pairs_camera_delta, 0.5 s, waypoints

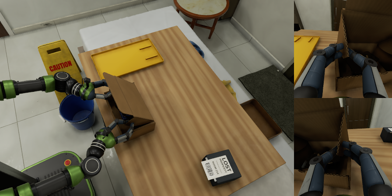R -73 118 899, 81 -40 44, 57 71 -41, 2, tips 0 -13 145, 12 5 146, -12 8 144. L -164 -47 999, 95 -13 27, 26 82 -51, 3, tips 0 13 144, 12 -6 146, -12 -8 144. Base. Camera 1775, 4 -53 -85

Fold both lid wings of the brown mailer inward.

R: position x=+0 y=+9 z=+5 rotation rx=+1.6 ry=+2.4 rz=-1.2 grip=-2 thumb thumb_x=+0 thumb_y=+8 thumb_z=-3 index index_x=+0 index_y=-10 index_z=-4 middle middle_x=+0 middle_y=+0 middle_z=+0 | L: position x=-5 y=+2 z=+10 rotation rx=+1.0 ry=+2.5 rz=-1.5 grip=-2 thumb thumb_x=+0 thumb_y=-6 thumb_z=-2 index index_x=+0 index_y=+10 index_z=-4 middle middle_x=+0 middle_y=+0 middle_z=+0 | base forward=+0 left=+0 turn_left=+0.0
